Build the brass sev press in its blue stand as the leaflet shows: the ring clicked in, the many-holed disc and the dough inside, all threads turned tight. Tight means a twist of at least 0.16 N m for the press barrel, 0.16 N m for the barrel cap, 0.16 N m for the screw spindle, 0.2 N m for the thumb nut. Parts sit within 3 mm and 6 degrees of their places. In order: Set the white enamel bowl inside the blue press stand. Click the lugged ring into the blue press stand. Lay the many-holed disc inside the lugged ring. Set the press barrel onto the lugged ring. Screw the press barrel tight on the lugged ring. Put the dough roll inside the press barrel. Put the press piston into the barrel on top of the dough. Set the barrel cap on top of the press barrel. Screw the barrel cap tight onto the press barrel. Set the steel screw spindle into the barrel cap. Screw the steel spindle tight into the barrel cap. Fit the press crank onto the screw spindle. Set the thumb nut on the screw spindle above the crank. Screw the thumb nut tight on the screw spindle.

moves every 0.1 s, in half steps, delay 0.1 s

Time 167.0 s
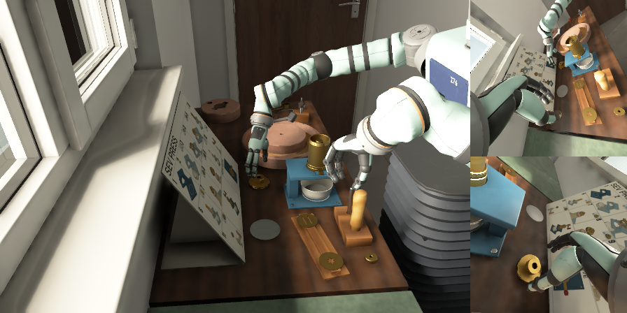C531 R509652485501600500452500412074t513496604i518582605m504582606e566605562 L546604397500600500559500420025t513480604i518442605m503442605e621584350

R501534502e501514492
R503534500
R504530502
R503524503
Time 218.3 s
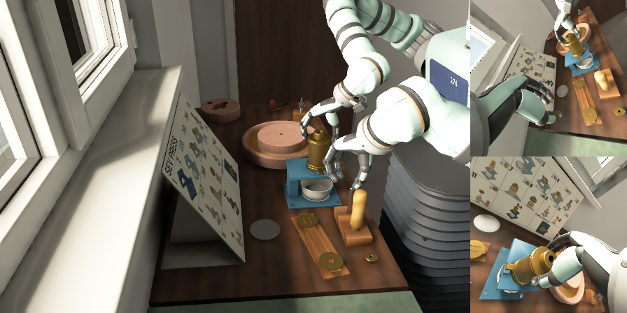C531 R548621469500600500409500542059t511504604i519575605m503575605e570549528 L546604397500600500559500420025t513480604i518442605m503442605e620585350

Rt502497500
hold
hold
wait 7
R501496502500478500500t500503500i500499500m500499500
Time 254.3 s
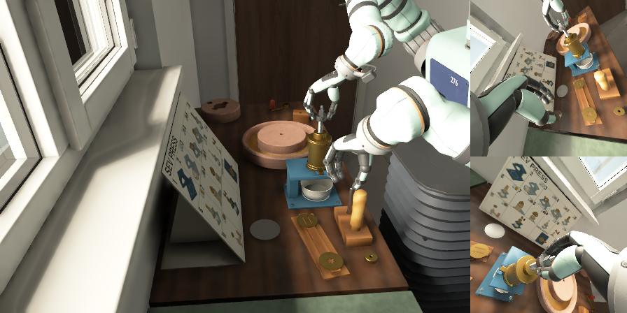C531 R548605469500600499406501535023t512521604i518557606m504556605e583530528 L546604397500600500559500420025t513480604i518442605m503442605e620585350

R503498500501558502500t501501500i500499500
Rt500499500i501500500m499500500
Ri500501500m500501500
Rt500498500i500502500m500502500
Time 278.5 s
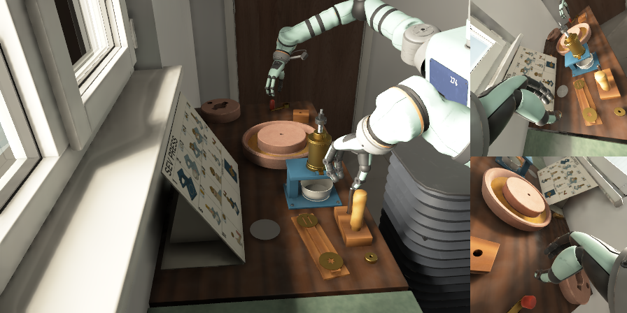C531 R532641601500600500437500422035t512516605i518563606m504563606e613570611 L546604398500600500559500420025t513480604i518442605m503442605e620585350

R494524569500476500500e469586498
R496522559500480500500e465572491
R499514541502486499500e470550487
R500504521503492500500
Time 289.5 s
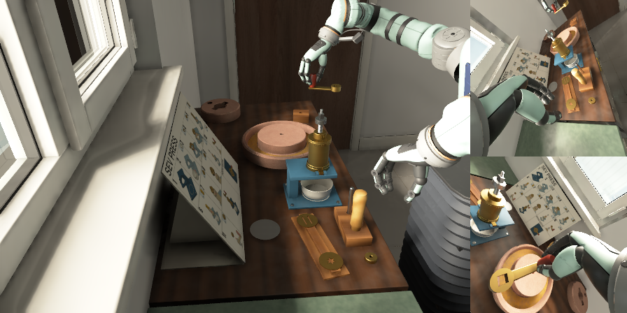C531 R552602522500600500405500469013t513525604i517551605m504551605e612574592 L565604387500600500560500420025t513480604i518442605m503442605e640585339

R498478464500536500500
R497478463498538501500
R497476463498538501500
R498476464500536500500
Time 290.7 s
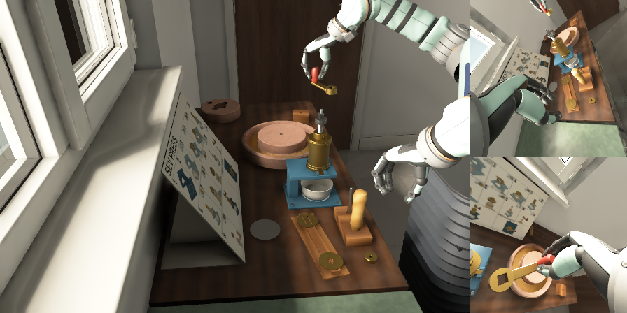C531 R549589497500600500414500550013t513525604i517551605m504551605e594549557 L565604386500600500560500420025t513480604i518442605m503442605e640585339

R498476464500536500500
R498480467498534501500e509460426
R498486470500532503500t501520493e515462429
R500496476498528501500e514472437
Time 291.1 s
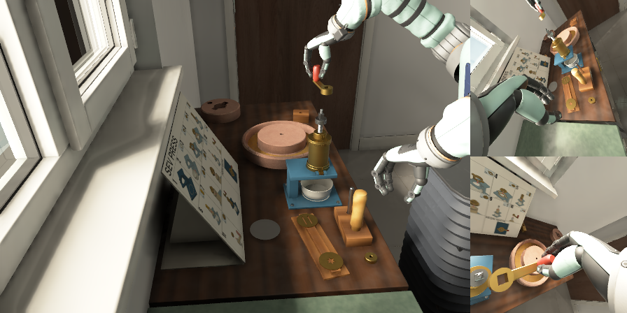C531 R548585489501600500430500572013t513525604i517551605m504551605e595539541 L565605386500600500560500420025t513480604i518442605m503442605e640585339

R501514486498516501500e507486459
R502526496e500498482
R503516503500500500500e498502491
hold
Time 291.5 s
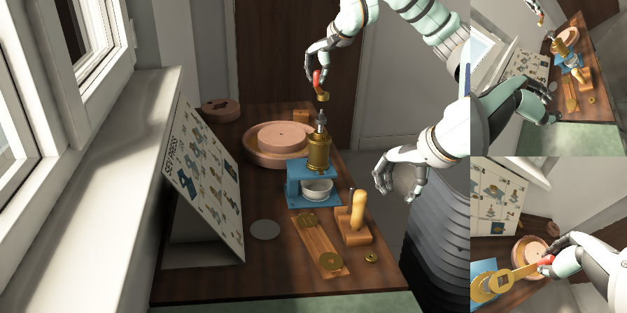C531 R547588485500600500441500581013t512525604i517551605m504551605e597534532 L565604386500600500560500420025t513480604i518442605m503442605e640585339

hold
hold
hold
R503498503
hold
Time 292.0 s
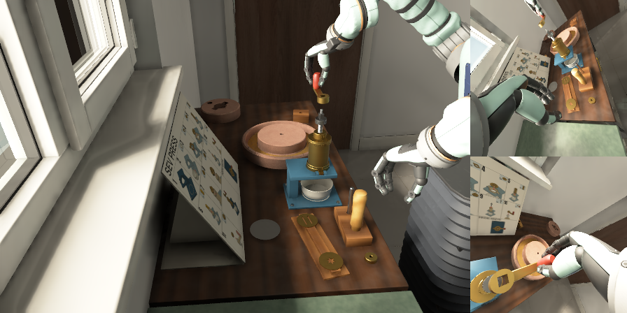C531 R547589485500600500441500581013t512525604i517551605m504551605e597534532 L565604386500600500560500420025t513480604i518442605m503442605e640585339

hold
hold
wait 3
R503496503m500495499
hold
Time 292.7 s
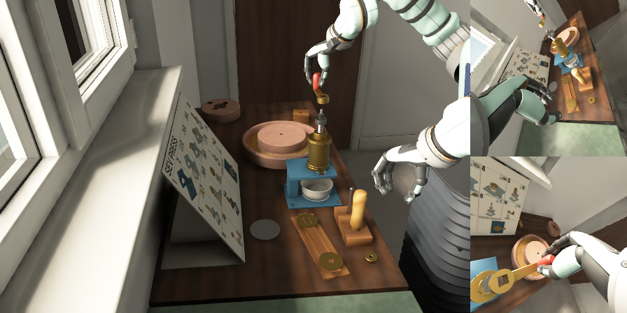C531 R547589486500600500441500581013t512525604i517551605m504551605e597535532 L565605386500600500560500420025t513480604i518442605m503442605e640585339

hold
R497504503497490503500
R491512502494480505500
R487516503494476505500
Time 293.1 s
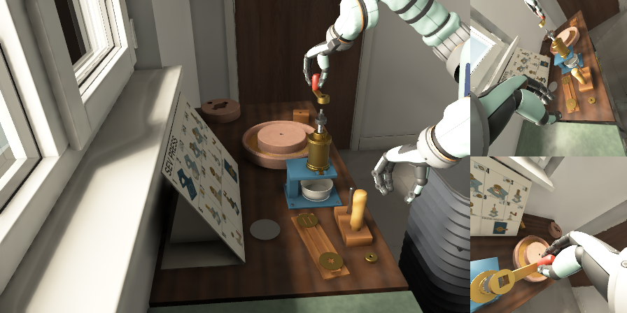C531 R546590485499600499437500577013t512525604i517551605m503551606e597535533 L565605386500600500560500420025t513480604i518442605m503442605e640585339

R487516503494478505500
R494516502494486502500
R501516502
R503514500
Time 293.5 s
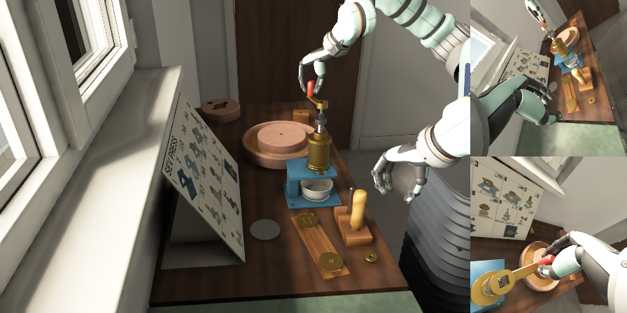C531 R544595485497600495427501568013t512525604i517551605m503551606e594540539 L565604387500600500560500420025t513480604i518442605m503442605e640585339

R501512502500498500500t503520493m500494497
R494508500500484500500
R487502498500474500500
R492500499500480500500
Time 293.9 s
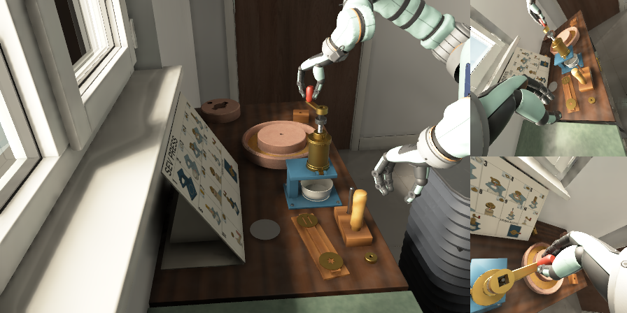C531 R543598485497600495422501562013t512525604i517551605m503551605e592543541 L565605386500600500560500420025t513480604i518442605m503442605e640585339

R500498503500494500500
R511498506498514501500
R519496507498530501500
R522496507500536500500
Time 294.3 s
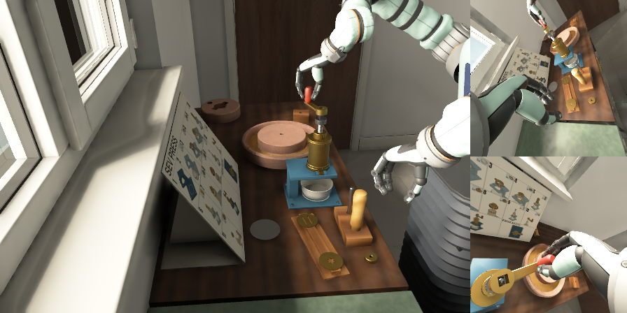C531 R543598485497600494423501564013t512525604i517551605m503551605e592544542 L565604386500600500560500420025t513480604i518442605m503442605e640585339

R521498506500534500500
R514498504500522500500
R504498502500506500500
R494498500500486500500
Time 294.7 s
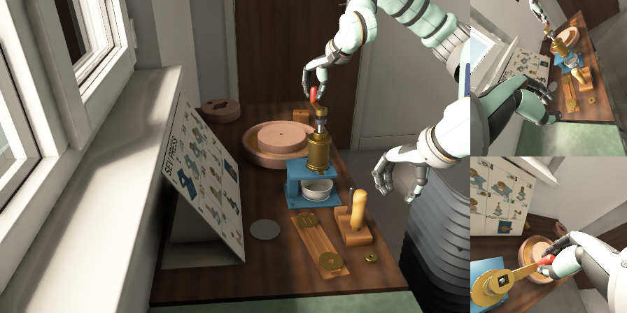C531 R546598486496600495437501578013t512525604i517551605m503551605e594539536 L565605386500600500560500420025t513480604i518442605m503442605e640585339

R486498499500470500500
R483498499500464500500e481536530
R485496498500466500500
R490498501500478500500
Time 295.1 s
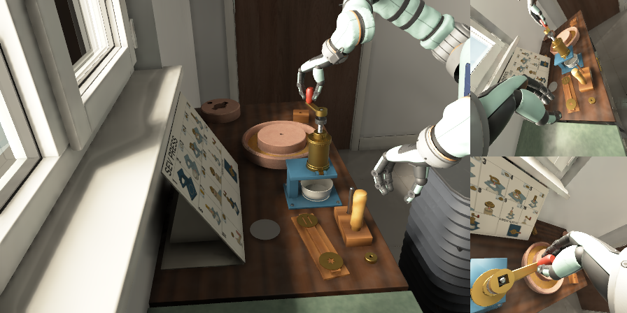C531 R543599485498600495422501563013t512525604i517551605m503551605e592543540 L565605386500600500560500420025t513480604i518442605m503442605e640585339

R500498503498494501500
R508498506498514501500
R515498508500528500500
R515500505500524500500
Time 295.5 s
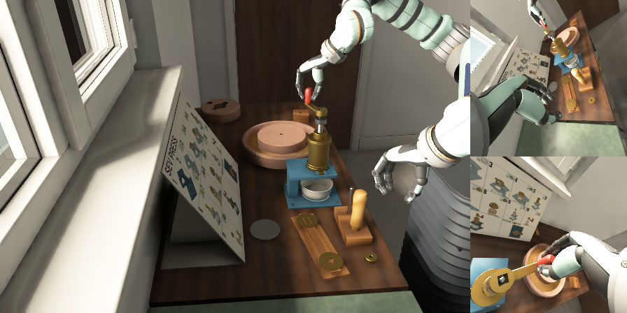C531 R543599485497600495423501563013t512525604i517550605m503551605e591545542 L565604386500600500560500420025t513480604i518442605m503442605e640585339

R510502502500514500500
R503504503500502500500
R498504501500492500500
R500504503
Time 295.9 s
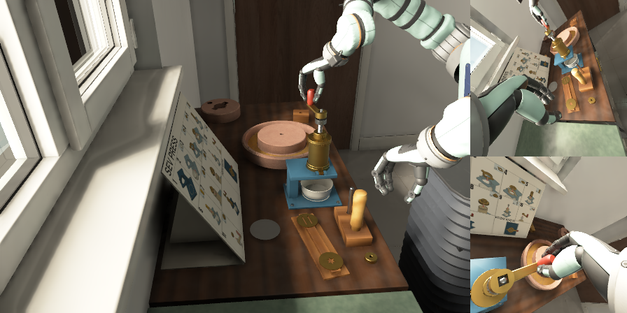C531 R544600485497600495428501569013t512525604i517550605m503551605e592543539 L565604386500600500560500420025t513480604i518442605m503442605e640585339

R503502503500500500500
hold
hold
Rt501520493
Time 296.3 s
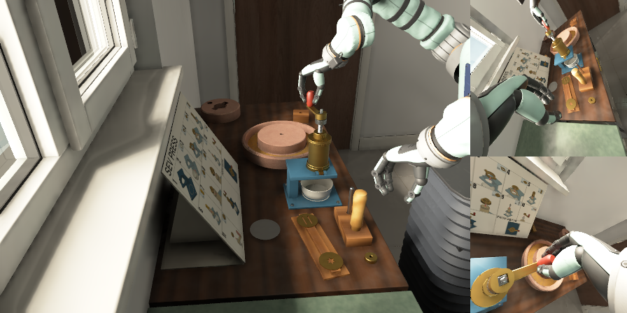C531 R544601485497600495427501568013t512525604i517550605m503551605e592543540 L565605386500600500560500420025t513480604i518442605m503442605e640585339

R503498503
hold
hold
hold
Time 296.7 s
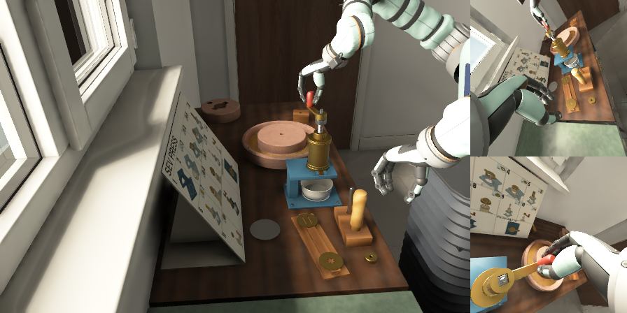C531 R544601485497600495427501568013t512525604i517550605m503551605e592543540 L565605386500600500560500420025t513480604i518442605m503442605e640585339

R504496502504500499500t501510497i500493498m500497499
R506494500509500495500t501500500i500499500m500499500
Rt500499500i500501500m500501500
Rt500499500i500501500m500502500
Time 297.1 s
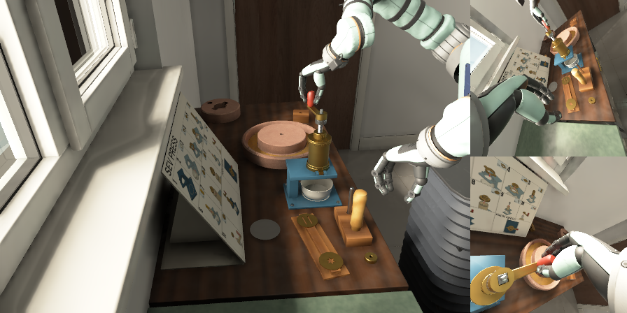C531 R544601485499600499427500568015t513524605i518551606m503551606e592543538 L565604386500600500560500420025t513480604i518442605m503442605e640585339

Rt500499500i500502500m500503500
R503496503500498500500t500498500i500503500m500503500
R501496502500486500500t500492499i500509499m500509499
R501498502500474500500t500494500
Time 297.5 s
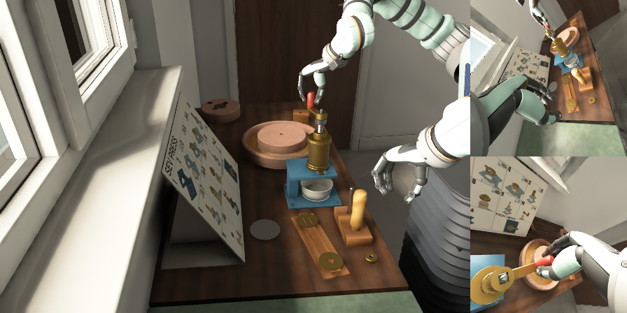C531 R544601485500600499425500567020t512522605i518554606m503555606e592543538 L565604386500600500560500420025t513480604i518442605m503442605e640585339

R503498503500460500500i500506500m501506500
R503496503500452500500m501502500
R501496504500458500500e490536543
R503498503500470500500t500505500i500497500m500497500
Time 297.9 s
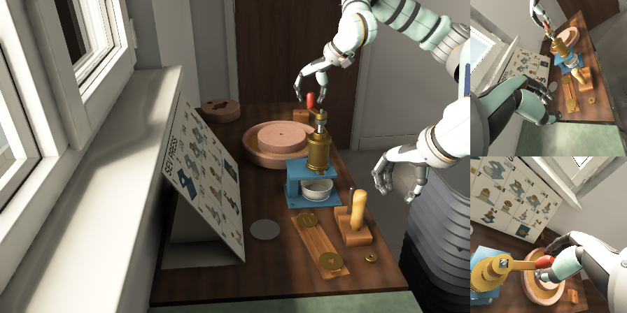C531 R544601485500600500409500541033t512517604i518562605m503562605e591547546 L565604386500600500560500420025t513480604i518442605m503442605e640585339

R504498502500484500500t500506500i500494500m500495500
R503498500
R501498502t500505500i500494500m500495500
Rt500504500i500494500m500495500
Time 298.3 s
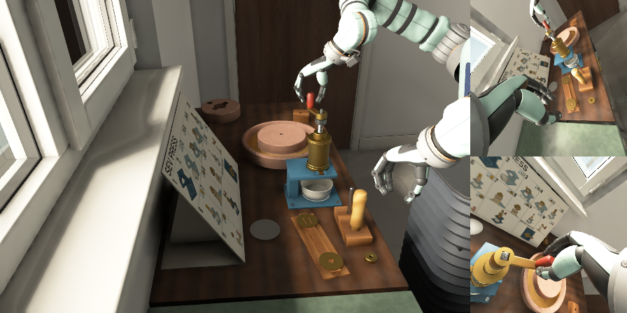C531 R544601485500600500405500531023t512522604i518557606m503557605e590551550 L565605386500600500560500420025t513480604i518442605m503442605e640585339

Rt500504500i500494500m500495500
Rt500504500i500494500m500495500
Rt500501500i500498500m500499500
Rt501509498i500494498m500498499
Rt502517495i499490496m500496498
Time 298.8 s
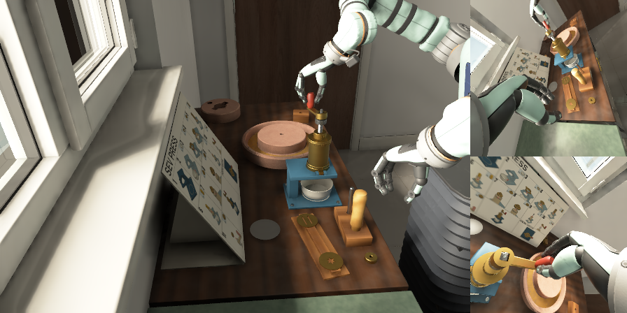C531 R544601485500600500405500532015t513525605i518551606m503553605e590551550 L565605386500600500560500420025t513480604i518442605m503442605e640585339

Rt502521492i499486494m500494497
hold
Rt502521492i499486494m501492497
Ri499486495
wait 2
R503496503498502501500
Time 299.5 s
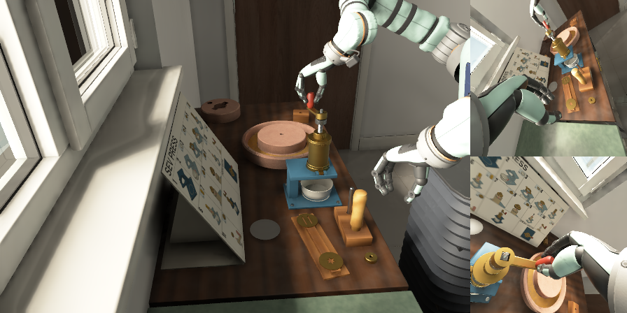C531 R544601485500600500405500531013t513526604i518550605m504552605e590551550 L565604386500600500560500420025t513480604i518442605m503442605e640585339

R507496505498508501500
R512496505500516500500
R515496505500520500500
R517498504500522500500
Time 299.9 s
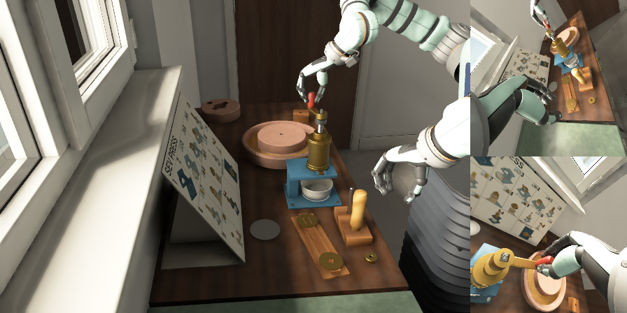C531 R545601485500600500407500537013t513526604i518550606m504552605e590549549 L565605386500600500560500420025t513480604i518442605m503442605e640585339

R518498503500522500500
R518498503500522500500
R515498502500520497500
R513498502500516497500
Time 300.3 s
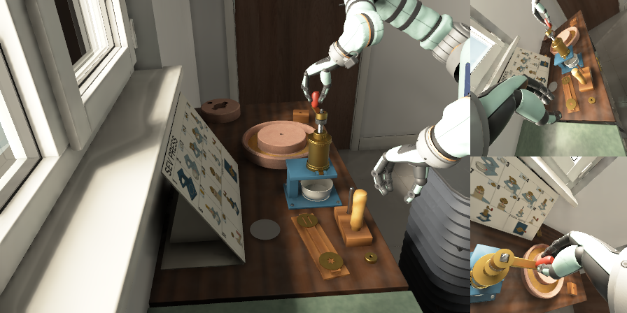C531 R548601486499600500415499552013t513526604i518550606m504552605e592545544 L565605386500600500560500420025t513480604i518442605m503442605e640585339

R511498504
R508498503500502500500
hold
hold
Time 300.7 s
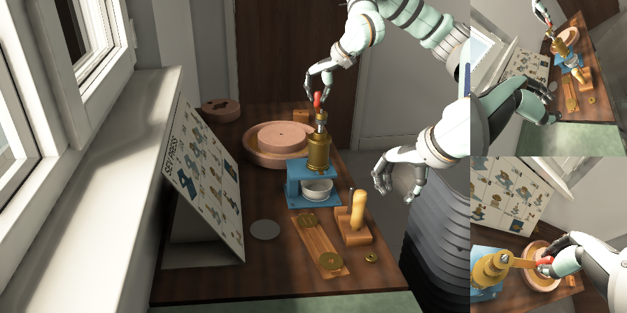C531 R549601486499600500418500558013t513526604i518550606m504552605e592543542 L565605386500600500560500420025t513480604i518442605m503442605e640585339

R510500502500506500500
R513500502500510500500
hold
hold
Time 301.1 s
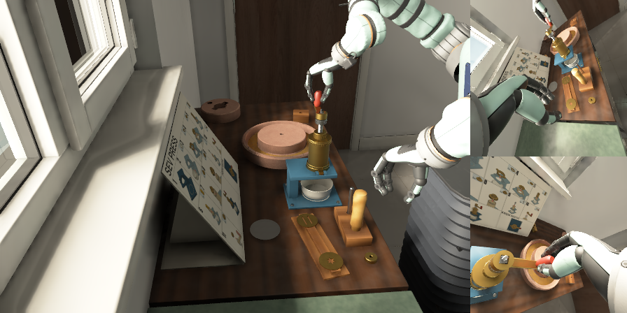C531 R549601485499600500421499561013t513527604i518551606m504553605e593542541 L564605386500600500560500420025t513480604i518442605m503442605e640585339

hold
R505500503499494498500
R501500504499486498500
R498500504499484498500
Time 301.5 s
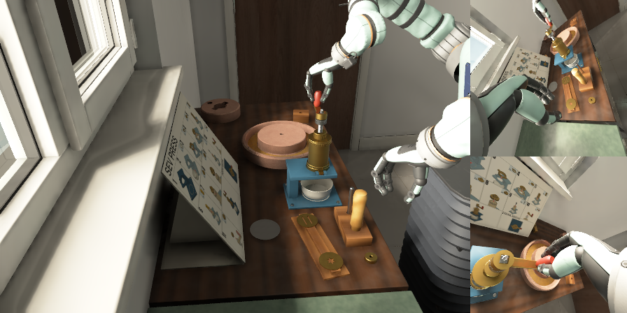C531 R549601485499600500419499559013t513527604i518551606m504553605e593542542 L565605386500600500560500420025t513480604i518442605m503442605e640585339

R495500504500484497500t501515495i499489496m500494498
R497500503500490500500t500505499i500496499m500498500
R500498503500496500500t499500500i500501500m500501500
Rt500499500i500502500m500502500
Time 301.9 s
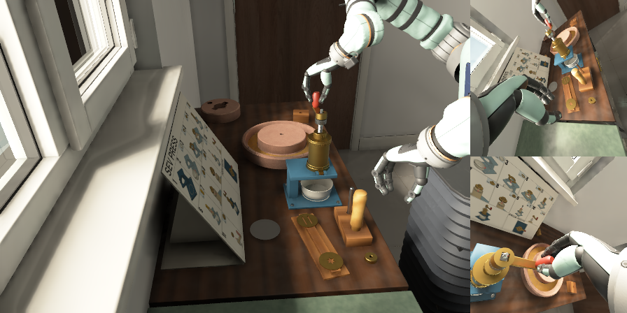C531 R548601486499600500414500551014t513526605i518551606m504553606e592545544 L565604386500600500560500420025t513480604i518442605m503442605e640585339

Rt500499500i500502500
Rt500498500i500502500m500503500
R503498503t500495499i500507499m500505499
Rt500491499i499511499m500508499
Rt500493500i499508500m500506500
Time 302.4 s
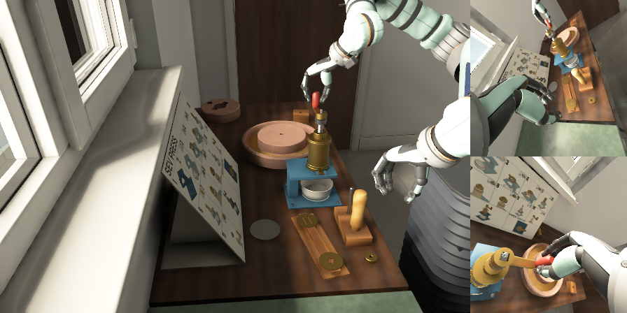C531 R548601486500600500414500551021t513523605i518555606m504557605e592545545 L565604386500600500560500420025t513480604i518442605m503442605e640585339

hold
hold
hold
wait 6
R503478503 L502514509500496500500t500506500i500493500m500494500
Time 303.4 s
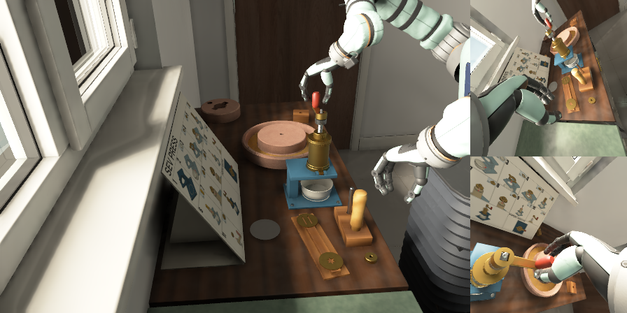C531 R548601486500600500414500551035t513516605i518563606m503563605e592545544 L565604386500600500560500420025t513480604i518442605m503442605e640585339

R503462503500498500500 L504534517500490500500
R500454516500488500500 L507554526500484500500
R498456534498476501500 L506572534500480500500t500503500
R495480555498462501500e504542584 L506582540500476500500
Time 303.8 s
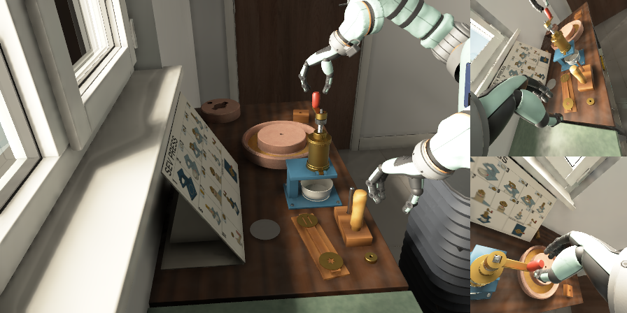C531 R547593488500600500411500545035t513516605i518563606m503563605e594543547 L565614390500600500567500426037t512485604i518436605m503436605e641587339

R491504569500450500500e507564603 L506588543498476501500
R489516576500444500500 L504588541498476501500
R489516576500442500500 L506586540501476502500e494564508
R491516574500442500500 L507582536501476502500
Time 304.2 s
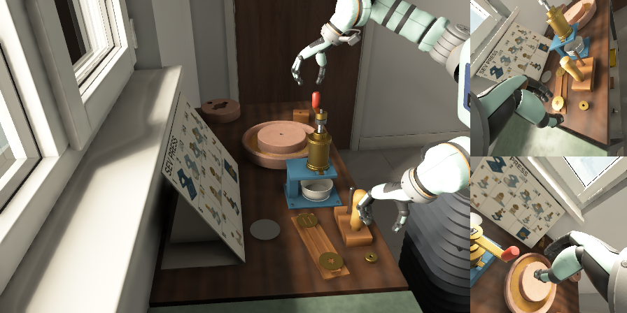C531 R545595502500600499400500509035t513516605i517563606m503563605e597554567 L566634399500600500579500439038t512486604i518435605m503436605e641596339

R492516573500442500500 L506574532500478500500
R491516574500440500500 L504556526498484501500
R489516576500440500500 L503536519498490501500
R489518576500442500500 L502516509
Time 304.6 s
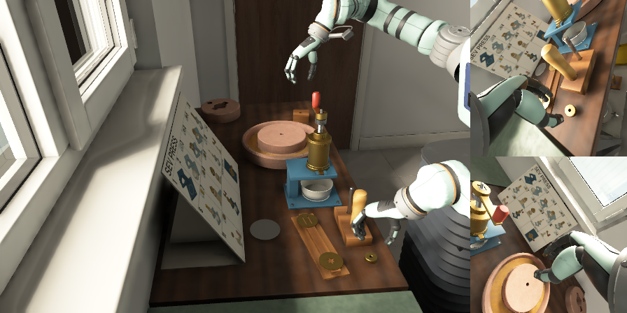C531 R543599518500600499406500465035t513516605i517563606m503563605e607565585 L567649406500600500587500451038t512486604i518435605m503436605e639609342

R491516574501442502500
R491514572501442502500
R490514567500446500500
R492512555500456500500
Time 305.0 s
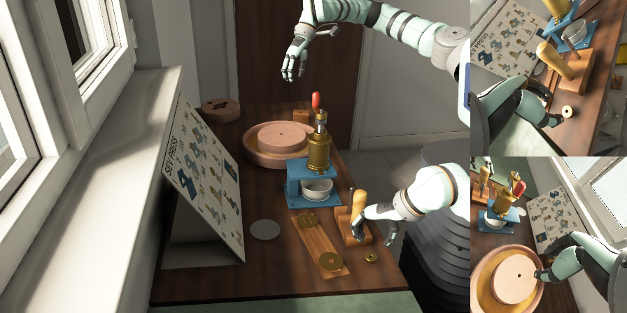C531 R541603534500600499430499429035t513516605i517563606m503563605e615571593 L567651406500600500588500452038t512486604i518435605m503436605e639611342

R495508536501470502500
R499502517501484502500
hold
hold
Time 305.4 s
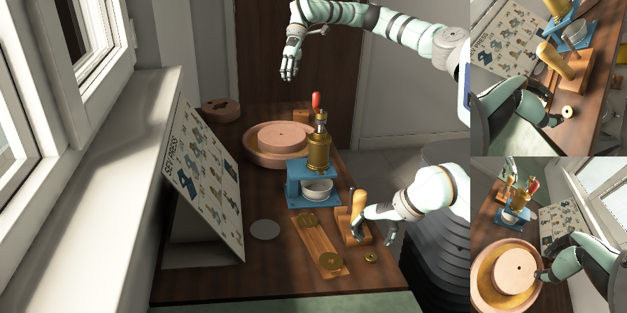C531 R539604541499600499445499417035t513516605i517563606m503563605e615575594 L567651406500600500588500452038t512486604i518435605m503436605e639611342

L503498500
R503498500
hold
R503498500 L502498499
R502498499502500499500 L503498497
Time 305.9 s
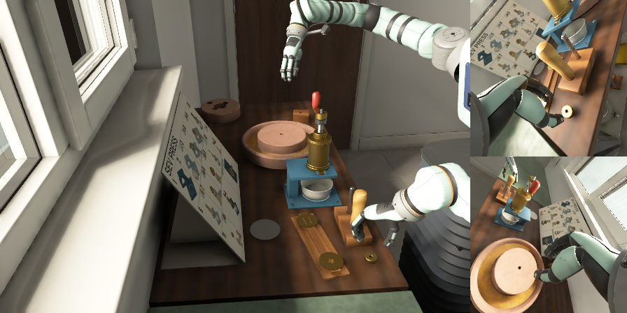C531 R539605541499600499445499417035t513516605i517563606m503563605e615575594 L567651406500600500588500452038t512486604i518435605m503436605e639611342

hold
hold
hold
L502516499
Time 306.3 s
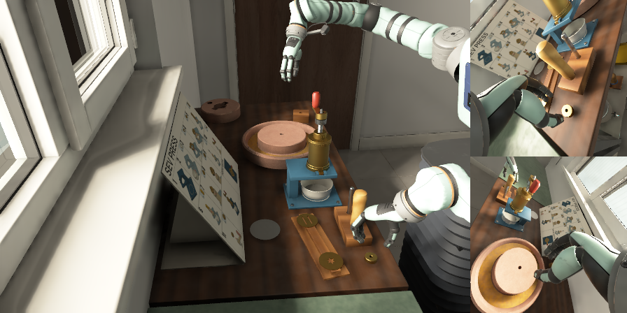C531 R539605541500600500445500417035t513516605i517563606m503563605e615575593 L567651406500600500588500452038t512486604i518435605m503436605e639611342

L502536499
R503498500 L503546500
L503546500
L501536502
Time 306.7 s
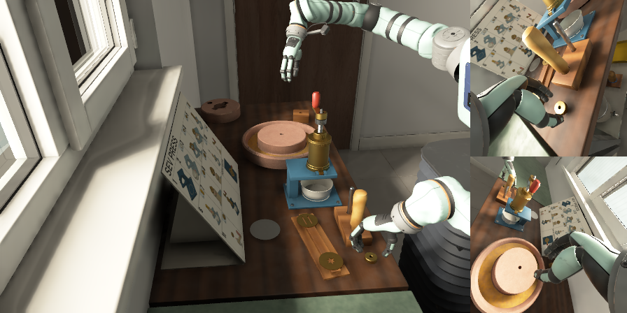C531 R539605541500600500445500417035t513516605i517563606m503563605e615575593 L567659406500600500588500452038t512486604i518435605m503436605e641615343

L501526502
L503512500
L502502499
hold
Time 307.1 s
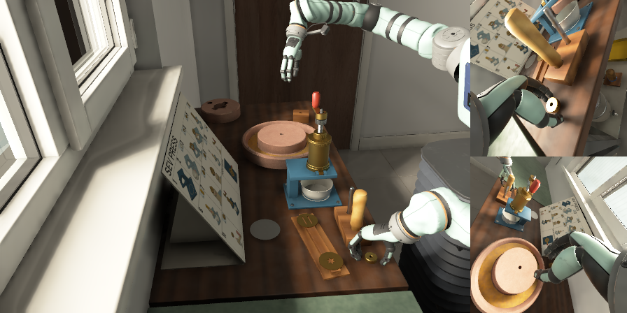C531 R539605541500600500445500417035t513516605i517563606m503563605e615575593 L567664406500600500588500452038t512486604i518435605m503436605e642619345

Lt500497500i500502500m500503500
Lt500491500i500508500m500508500
Lt500488500i500512500m500512500
Lt500494500i500507500m500505500
Lt501495499i500503499
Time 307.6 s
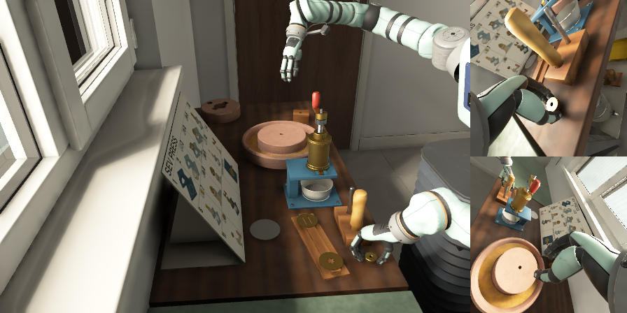C531 R539605541500600500445500417035t513516605i517563606m503563605e615575593 L567664406500600500588500452022t512478605i518443606m503445605e642619345

L503498500t501489497i500506498m501501499
Lt502483495i499510497m501504498
Lt502485495
Lt502484495i499512496m500506498
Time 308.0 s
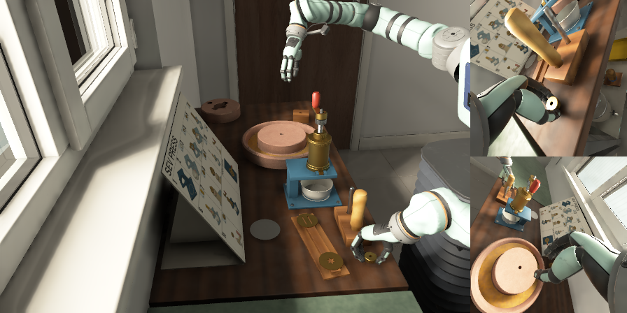C531 R539605541500600500445500417035t513516605i517563606m503563605e615575593 L567664406500600500588500452020t513476604i518443605m504445605e642619345

hold
Li500513497
Li500512497
hold
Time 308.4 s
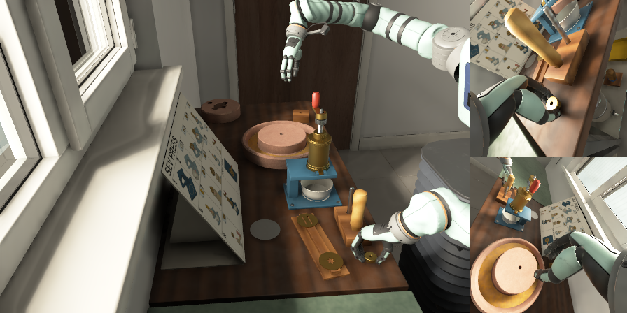C531 R539605541500600500445500417035t513516605i517563606m503563605e615575593 L567664406500600500588500452019t513476604i518443605m503446605e642619345

hold
L503478500t501490497i499509497m500502499
L503454500
L500428500i499509498
